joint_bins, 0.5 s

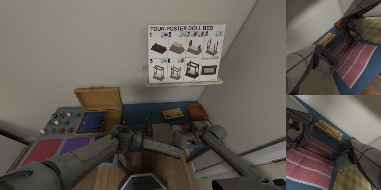R joints -13 45 -18 107 27 -42 23, 455 -425 15, 0 7 -100, 100 9 0, 0, tips 18 47 133, 26 59 135, 6 57 134, -11 46 61. L joints 48 -13 -100 66 9 -70 104, 430 -291 15, -1 -7 -100, -97 23 0, 0, tips 19 -50 131, 26 -62 136, 6 -53 131, -11 -47 60. Torso joints 863. Base. Head -4 45. Camera 134 -8 785, 70 -5 -71, -7 -100 0

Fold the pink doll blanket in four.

126 133 132 140 129 120 133 0 128 128 128 128 128 128 128 128 128 128 128 128 133 132 136 139 131 121 123 0 128 127 128 127 130 128 128 129 128 128 128 128 128 128 128 128 128 128
